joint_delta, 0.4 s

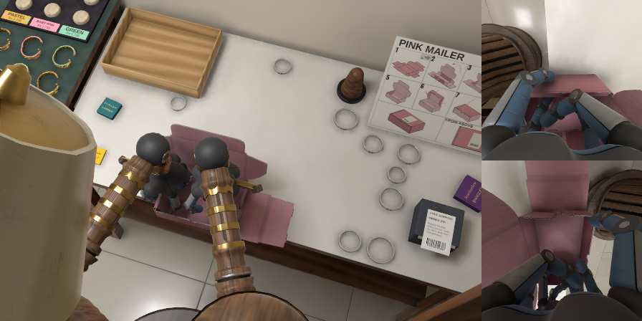R joints -16 5 -12 96 0 -100 -108, 521 -20 906, 0 -1 -100, -72 69 -1, 6, tips 0 34 121, 82 0 179, 0 60 179, -81 1 179. L joints -19 -1 5 93 0 -91 -121, 521 135 840, 0 0 -100, 70 71 0, 0, tips 0 -35 122, 34 1 184, 3 -36 180, -35 0 179. Torso joints 623. Base. Camera 54 -245 2301, 39 13 -91, 30 -95 -1

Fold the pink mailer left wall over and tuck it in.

R501498501502503503498494t500500501i484500500m500491502r514499501 L500500500500500501499500t500500499i497499499m502501500r500500500 B500500500
